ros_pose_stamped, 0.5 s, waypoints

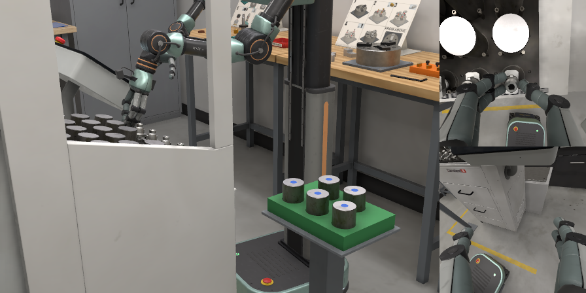R 372 -327 92, 65 50 -57, 53 -84 -12, 126, tips 0 -75 146, 12 74 147, -12 74 147. L 667 198 110, 44 4 -90, 4 -100 -2, 20, tips 0 18 146, 12 -18 147, -12 -18 147. Base. Camera 1169 1774 620, -42 -84 -35, -89 46 -3
right_pose: {position: {x: 0.3723, y: -0.3271, z: 0.0917}, orientation: {x: -0.859, y: -0.221, z: -0.427, w: 0.179}}
right_gripper: {position: 0.1261}
right_thumb: {thumb_x: 0.0000, thumb_y: -0.0749, thumb_z: 0.1456}
right_index: {index_x: 0.0115, index_y: 0.0736, index_z: 0.1467}
right_middle: {middle_x: -0.0115, middle_y: 0.0736, middle_z: 0.1467}
left_pose: {position: {x: 0.6669, y: 0.1984, z: 0.1100}, orientation: {x: -0.974, y: -0.019, z: -0.224, w: 0.016}}
left_gripper: {position: 0.0196}
left_thumb: {thumb_x: 0.0000, thumb_y: 0.0185, thumb_z: 0.1458}
left_index: {index_x: 0.0115, index_y: -0.0180, index_z: 0.1468}
left_middle: {middle_x: -0.0115, middle_y: -0.0185, middle_z: 0.1469}
base: {forward: 0.0000, left: 0.0000, turn_left: 0.000}

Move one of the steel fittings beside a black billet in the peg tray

right_pose: {position: {x: 0.3718, y: -0.3272, z: 0.0917}, orientation: {x: -0.858, y: -0.221, z: -0.427, w: 0.178}}
left_pose: {position: {x: 0.6671, y: 0.1981, z: 0.1077}, orientation: {x: -0.974, y: -0.019, z: -0.225, w: 0.016}}
left_gripper: {position: 0.0000}
left_thumb: {thumb_x: 0.0000, thumb_y: -0.0055, thumb_z: 0.1334}
left_index: {index_x: 0.0115, index_y: 0.0016, index_z: 0.1389}
left_middle: {middle_x: -0.0115, middle_y: 0.0017, middle_z: 0.1382}
